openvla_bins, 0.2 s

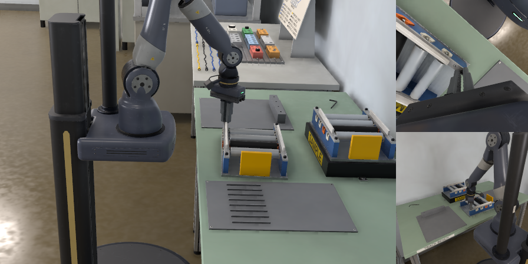R 96 -47 1824, -4 92 40, -81 -26 52, 9. Base. Camera 756, 4 -92 -40

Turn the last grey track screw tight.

128 127 128 128 128 130 55 128 128 128
